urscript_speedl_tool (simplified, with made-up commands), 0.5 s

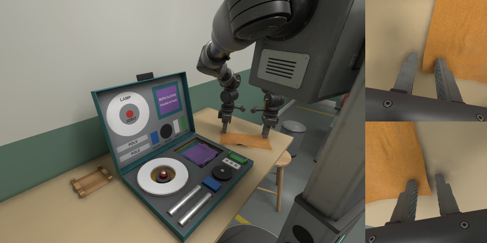R 465 530 863, 0 100 0, 19 0 98, 26. L 249 528 905, 0 100 0, -20 0 -98, 26. Base. Camera 546, 1 47 88, 100 -2 0

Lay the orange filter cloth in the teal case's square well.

right: speedl(in_tool([0.003, 0.041, -0.035, -0.01, -0.01, -0.02]), a=5)
right: rq_move(148)
left: speedl(in_tool([0.001, -0.036, -0.033, 0.00, 0.00, -0.02]), a=5)
left: rq_move(148)
set_base([0.000, 0.000, 0.000])
